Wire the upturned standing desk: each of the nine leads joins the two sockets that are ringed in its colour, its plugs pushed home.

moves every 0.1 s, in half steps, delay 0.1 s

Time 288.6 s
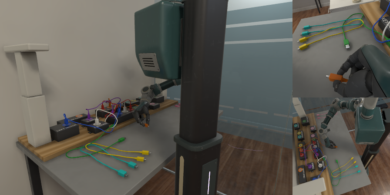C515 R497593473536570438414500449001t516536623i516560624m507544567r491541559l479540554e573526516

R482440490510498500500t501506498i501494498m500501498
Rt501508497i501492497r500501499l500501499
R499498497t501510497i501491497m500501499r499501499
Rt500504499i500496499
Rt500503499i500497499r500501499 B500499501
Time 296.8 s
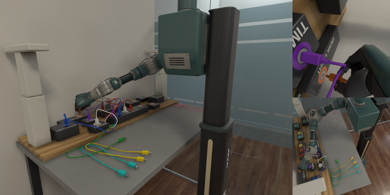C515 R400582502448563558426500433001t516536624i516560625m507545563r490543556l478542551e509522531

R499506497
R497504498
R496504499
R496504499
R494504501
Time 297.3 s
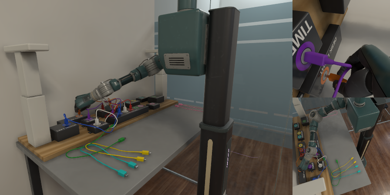C515 R399584503447562558426500433001t516536624i516560625m507545563r490543556l478542551e508524530

R494504501
R496504499
R499504497
R503504495
R505504496t501508497i502491497
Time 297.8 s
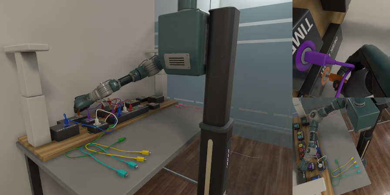C515 R398585503447562558426500433001t515537624i516560625m507545563r490543556l478542551e508524529

R506506499t501509497i502490497
Rt501511496i502488496m500500499
Rt502513496i502486495
Rt502514495i502485494
Rt502516494i503483493
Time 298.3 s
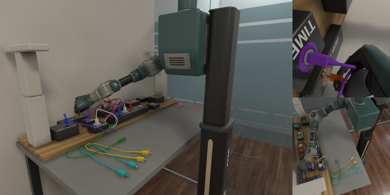C515 R399585503447562558426500433000t515537624i516560625m507545563r490543556l478542551e508525529

R502504501t503520492i504480492m500500501
R502508501501506498500t504530485i506470485r500500501
R503514502501512498500t505533483i506467482
R504518501501520498500i506466481
R503518502500528500500i507466482m500500499r500500499
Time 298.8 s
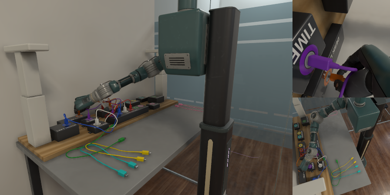C515 R399586503450562560423500436000t514538623i516560625m507545563r490543557l478542551e508526528

R503520499500536500500t506533483
R502520501501542498500e477522450
R503520499501544496500e471516443
R504522501501542496500
R506520502499528497500
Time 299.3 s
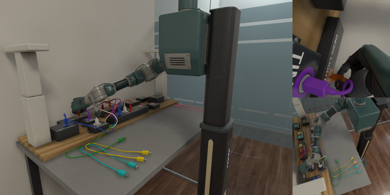C515 R398587502471562573407499464000t512539623i516560625m507545562r490543556l478542551e503530518

R507520505
hold
hold
R506518509501512496500
R506520509501522496500
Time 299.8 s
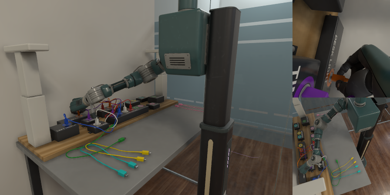C515 R398587502477562575404498472000t511539623i516560625m507545562r490543556l478542551e501532513

R506522509501528496500
R509522508501528496500
R509522508499528497500
R509520508499526497500
R509520508498520496500
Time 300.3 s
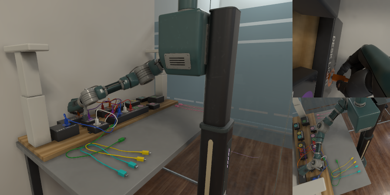C515 R398587501493562578400498493000t509539623i516560625m507545562r490543556l478542551e496532503

R510520510499510494500
hold
hold
R510514507t505517494i503481493
R507508505t500499500i500499500
R503504502i500501500
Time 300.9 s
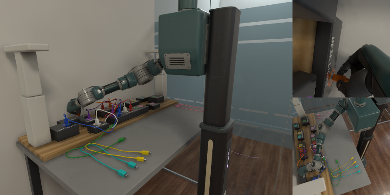C515 R397588501497562578400499498000t509539623i515560625m507545562r490543556l478542551e494532498

R500498500t501499500i500501500
R499494497t501499500i500501500
Rt501498500i500502500
Rt503491500i500506499m500499504r500500503l501498502
Rt505491501i500505500r500499504l500499503
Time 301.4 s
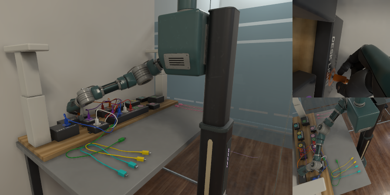C515 R397588502500562578400500499003t508536623i515563626m507545562r490543556l478542551e494532497

R501498498i500502500m500498508r500498507l500498506
Rt503498501i500499500m499499507l500499504
R501498498499498502500m499500506r500500503
R501494503493488500500r500500502l501500502
R500488507487478498500t501500500r500500502
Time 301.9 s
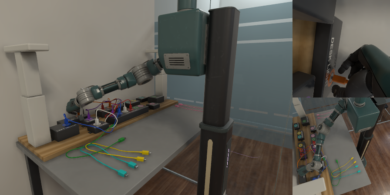C515 R397587501499563578400500498013t514527624i515568625m506543572r490541563l478539557e494532498

R502486511482474497500m500501501e521490568
R503486509484474499500r500500502l500500501
R502490504490484500500l500500501
R502496501496494499500
hold
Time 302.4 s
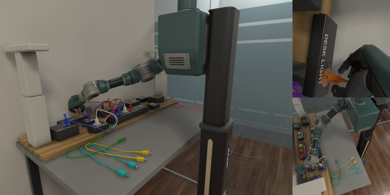C515 R397585503485571569402500479013t515527624i515567625m506544574r490541566l479539559e499530512

R501500498
hold
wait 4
Rt501504500i500496500
hold
Rt500504500i500496500
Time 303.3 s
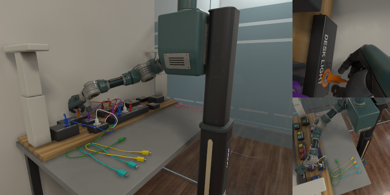C515 R397585503485572568402500479012t515528624i515566625m506544574r490541566l479539559e499530512

R501500498t500503500i500496500
Rt500503500i500496500
Rt500503500i500496500
Rt500501500i500496500
Rt500498500i501495500
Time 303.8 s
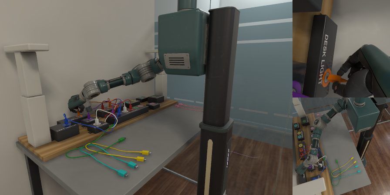C515 R397585503485572568402500479004t515533624i516560625m506544574r490541566l479539559e499530512

Rt500503499i500497499
Rt501512497i501491497m500500498r500500498l500500498
Rt502519494i502486494m500500497r500500497
Rt502519493i503484493m500500497l501500497
Rt502519493i503483493m500500497r500500497
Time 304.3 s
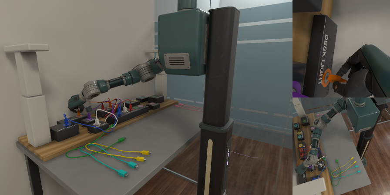C515 R397585503485572568402500479001t515535624i516557625m506544572r490541565l478539558e499530512

Rt502518494m500500497r500500497l501501498
Rm500500497r500500497l501501498
Rm500500497r500500497l500500498
Rm500500497l500500498
R504502498500498500500t503527488i505474487m500500497r500501497l500500498
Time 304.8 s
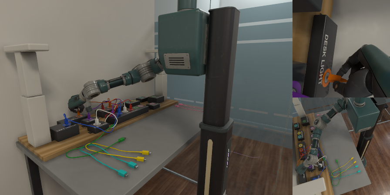C515 R397585503485572568402500479001t515535624i516558625m506544568r490541560l479540554e499530512

R509510501500492500500t505535483i507467482m500500497l500501498
R512514504500484500500t505535482i507467481m500500497
R514518505500476500500i507466481r499501498l500501499
R513522509499470497500
R512524511499464497500
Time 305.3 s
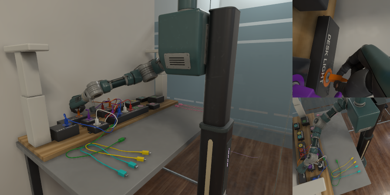C515 R397585502477571566405499468000t514537623i516558625m506545563r490542557l479541552e502530516

R514526512499460497500
R512522514499458497500
R510520510499468497500
hold
R507520505501496496500
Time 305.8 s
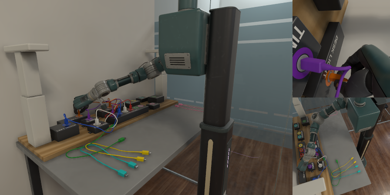C515 R398587503456571555421499439000t514538623i516559626m506545563r490542556l478541551e508528527

hold
hold
R503522502501518496500e491510482
R502522501501534496500
R502522501501534496500
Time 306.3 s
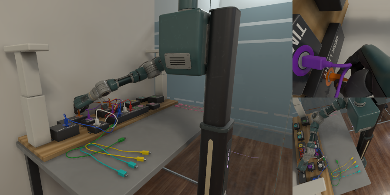C515 R398587503458571556419499441000t514539623i516559626m506545563r490542556l478541551e507527526

R503522502499528497500
R503520502501524498500
R503520502502526497500
R504520501501532496500
R504518501501536496500
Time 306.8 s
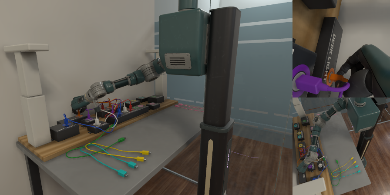C515 R398587503471571564408498460000t512538623i516559626m506545563r490542556l478541551e504531518

R506518502501526496500
R508518503
hold
hold
R506512502t505518493i503481492
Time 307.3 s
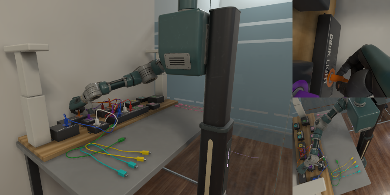C515 R397587503483572568403499477000t510537623i516558625m506545563r490542556l478541551e501532512

R503506499t500499500i500499500
R502496497i500501500
R502482494501502498500t500499500i500502500
R505452486t501499500i500501500
R506424477500502500500t500498500i499502500e490470515
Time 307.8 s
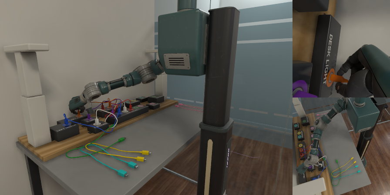C515 R397586502485572568402500478003t509535623i516561626m506545563r490542556l478541551e500532512

R511406474497504501500t502494500i499505499m500500503r500500503l500499502e488462521
R517402475493506500500t504494501i500504500m500499504r500499504l500498505e490458525
R532422488484514501500t504496501m500499508r501497504e499464533
R548450504476522500500t503498501r500499505e514478539
R561478518470528501500m500501504r500500504l501500502e529500542
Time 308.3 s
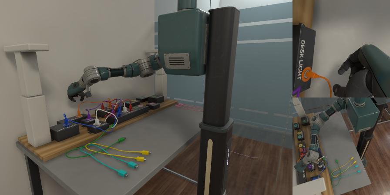C515 R402565497488575565401498483011t513529624i515566626m506543568r490541560l478539555e499523518

R567492527467532502500m500500502r500501503
R570500532466536500500t501500500m500500502r500500502l500500502
R572498533466538500500m500500502r500500502l500500502
R572498533467538502500m500500502
R571498535470538501500
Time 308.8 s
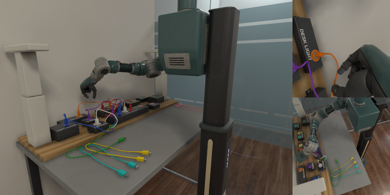C515 R419562503502591541401496513012t515528624i515566626m507543573r490540565l478539558e510527529

R571500537472538502500e556520532
R575500540473540501500e559518531
R575500543476542500500e561520528
R577500544476542500500e562520526
R578500545477542501500e568518525
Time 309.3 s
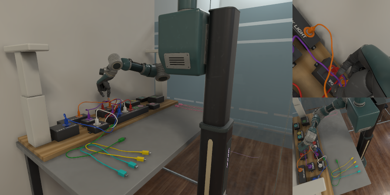C515 R439562513509599513412502547011t515528624i515566626m507543574r490540566l478539559e525533537

R582500547478542500500e573516524
R585500549480544501500e576512521
R587500551483544500500e578508520
R590500553486546500500
R590500556486546500500
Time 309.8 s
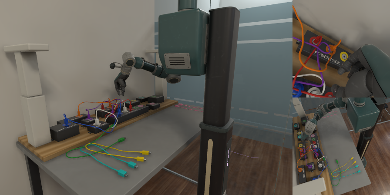C515 R461562525508599490436513576011t515528624i515566626m507543574r490540566l478539559e545537543

R594498558487546501500
R597498557488546499500
R599500557491546499500
R600500560496548499500e597474511
R601498561498548499500e601464509
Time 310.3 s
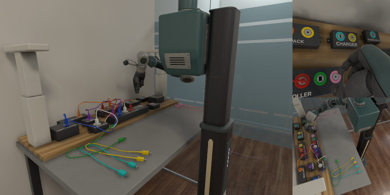C515 R485562539500597476472523593011t515528624i515566626m507543574r490540566l478539559e569536546

R604498560498548499500e601456505
R605498559500548500500e600448499
R607498560503548499500e602434498
R605498559506546499500
R604498558508546498500
